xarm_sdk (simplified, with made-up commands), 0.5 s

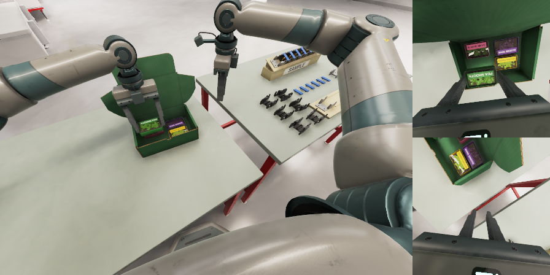R 593 -245 176, 0 0 -100, 85 -53 0, 30. L 573 57 118, -13 0 -99, 8 -100 -1, 87. Base. Camera 128 -26 552, 58 -19 -79, -32 -95 0
right.set_servo_cartesian([593.1, -245.1, 176.1, -179.8, 0.1, 58.1])
right.set_gripper_position(198)
left.set_servo_cartesian([573.1, 57.4, 118.1, -179.6, 7.7, 4.6])
left.set_gripper_position(580)
base.move(0.0, 0.0, 0.0)

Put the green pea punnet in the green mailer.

right.set_servo_cartesian([592.7, -244.1, 176.5, -179.8, 0.2, 58.1])
left.set_servo_cartesian([571.6, 57.5, 67.1, -179.8, 7.7, 5.5])
left.set_gripper_position(554)
base.move(-0.1, -0.1, 0.0)
